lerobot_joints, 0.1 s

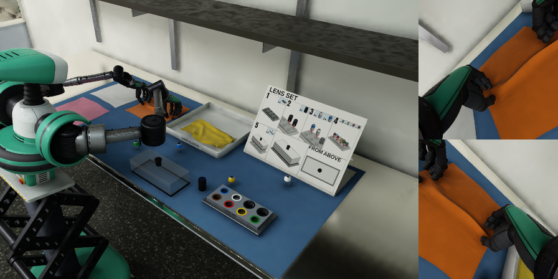R joints 94 34 -83 86 -119 65 -133, 643 -82 16, 0 4 -100, 98 18 0, 23, tips 15 28 124, 21 65 126, 4 66 126, -12 66 122, -28 67 109. L joints 83 37 -69 89 50 -68 42, 650 111 16, 7 -3 -100, -98 17 -8, 18, tips 16 -31 123, 21 -62 124, 4 -66 125, -13 -62 122, -28 -64 109. Torso joints 208. Base. Camera -395 -1272 906, 62 55 -55, 66 -75 0
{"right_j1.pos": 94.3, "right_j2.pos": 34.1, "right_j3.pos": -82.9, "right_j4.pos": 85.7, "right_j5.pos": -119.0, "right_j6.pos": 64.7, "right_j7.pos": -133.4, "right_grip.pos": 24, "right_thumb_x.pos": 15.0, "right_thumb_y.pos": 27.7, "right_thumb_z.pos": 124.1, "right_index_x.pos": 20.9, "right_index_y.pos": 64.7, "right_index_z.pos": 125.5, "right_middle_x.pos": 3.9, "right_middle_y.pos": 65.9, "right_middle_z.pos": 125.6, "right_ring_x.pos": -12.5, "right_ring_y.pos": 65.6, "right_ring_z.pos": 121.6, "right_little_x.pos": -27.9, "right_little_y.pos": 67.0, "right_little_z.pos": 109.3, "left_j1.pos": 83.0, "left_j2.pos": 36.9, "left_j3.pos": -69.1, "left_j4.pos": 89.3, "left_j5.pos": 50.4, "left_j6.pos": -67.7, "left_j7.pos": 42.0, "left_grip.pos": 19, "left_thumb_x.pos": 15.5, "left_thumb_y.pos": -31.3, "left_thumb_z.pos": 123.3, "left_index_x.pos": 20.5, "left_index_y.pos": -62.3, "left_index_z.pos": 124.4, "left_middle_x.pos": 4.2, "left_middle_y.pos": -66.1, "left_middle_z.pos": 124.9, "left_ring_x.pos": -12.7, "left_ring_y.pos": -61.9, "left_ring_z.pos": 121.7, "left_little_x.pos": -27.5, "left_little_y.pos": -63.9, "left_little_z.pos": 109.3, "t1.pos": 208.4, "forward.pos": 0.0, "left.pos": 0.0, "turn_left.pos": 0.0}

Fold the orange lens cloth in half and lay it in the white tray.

{"right_j1.pos": 94.1, "right_j2.pos": 34.3, "right_j3.pos": -83.1, "right_j4.pos": 86.2, "right_j5.pos": -120.6, "right_j6.pos": 63.8, "right_j7.pos": -132.5, "right_grip.pos": 20, "right_thumb_x.pos": 15.0, "right_thumb_y.pos": 27.7, "right_thumb_z.pos": 125.1, "right_index_x.pos": 20.9, "right_index_y.pos": 63.7, "right_index_z.pos": 125.5, "right_middle_x.pos": 3.9, "right_middle_y.pos": 64.9, "right_middle_z.pos": 125.6, "right_ring_x.pos": -12.5, "right_ring_y.pos": 61.6, "right_ring_z.pos": 121.6, "right_little_x.pos": -27.9, "right_little_y.pos": 64.0, "right_little_z.pos": 109.3, "left_j1.pos": 83.1, "left_j2.pos": 36.5, "left_j3.pos": -69.1, "left_j4.pos": 88.4, "left_j5.pos": 50.4, "left_j6.pos": -67.3, "left_j7.pos": 41.6, "left_grip.pos": 13, "left_thumb_x.pos": 15.5, "left_thumb_y.pos": -35.9, "left_thumb_z.pos": 121.9, "left_index_x.pos": 20.5, "left_index_y.pos": -60.5, "left_index_z.pos": 123.9, "left_middle_x.pos": 4.2, "left_middle_y.pos": -64.6, "left_middle_z.pos": 123.9, "left_ring_x.pos": -12.7, "left_ring_y.pos": -60.5, "left_ring_z.pos": 121.7, "left_little_x.pos": -27.6, "left_little_y.pos": -63.1, "left_little_z.pos": 109.4, "t1.pos": 208.4, "forward.pos": 0.0, "left.pos": 0.0, "turn_left.pos": 0.0}
